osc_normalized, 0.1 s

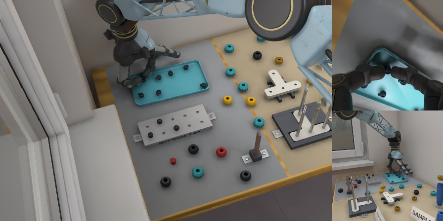R 819 433 795, -3 -11 -99, 59 -80 7, 8, tips 0 -16 158, 30 122 159, 0 15 161, -30 125 157. Base. Camera -47 462 1715, 62 -6 -78, -19 -98 -8

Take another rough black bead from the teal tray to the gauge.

[0.000, 0.000, 0.000, 0.000, 0.000, 0.000, 1.00, 0.000, 0.015, -0.005, 0.000, -0.012, 0.011, 0.000, -0.018, -0.009, 0.000, -0.018, 0.018, 0.000, 0.000, 0.000]
